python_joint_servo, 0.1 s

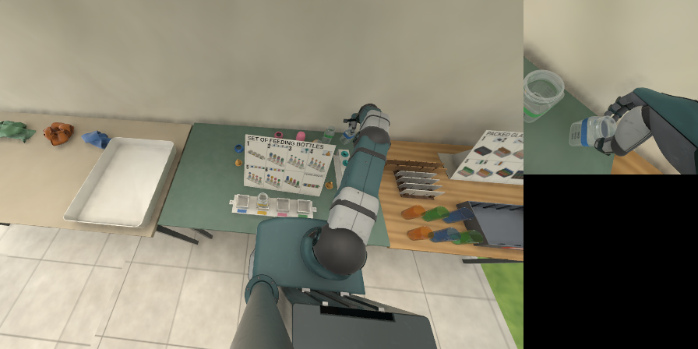R joints 23 81 38 26 -17, 770 -292 111, -9 -15 -98, 98 -16 -7, 40, tips 14 19 125, 24 74 125, 6 74 125. Torso joints 791. Base. Camera 4 178 904, 46 4 -88, 9 -100 0
arm.servo_j([0.396, 1.420, 0.670, 0.457, -0.293])
arm.gripper.move(0.040)
arm.move_thumb(0.014, 0.019, 0.125)
arm.move_index(0.024, 0.074, 0.125)
arm.move_middle(0.006, 0.074, 0.125)
torso.move(0.791)
base.move(0.000, 0.000, 0.000)

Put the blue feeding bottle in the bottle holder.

arm.servo_j([0.404, 1.426, 0.654, 0.473, -0.149])
arm.gripper.move(0.037)
arm.move_thumb(0.015, 0.020, 0.125)
arm.move_index(0.024, 0.073, 0.125)
arm.move_middle(0.007, 0.073, 0.125)
